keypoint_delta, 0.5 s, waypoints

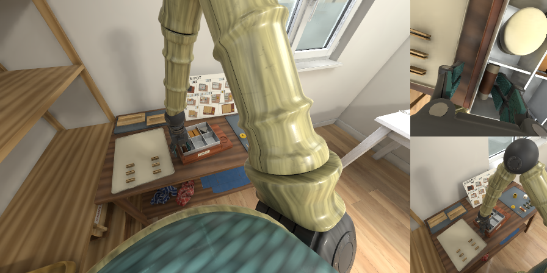R -129 588 470, 0 100 0, 91 0 41, 69. Head -33 46. Camera 652, 0 72 70, 100 0 0

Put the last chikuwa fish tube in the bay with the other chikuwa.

R501460499 E501500
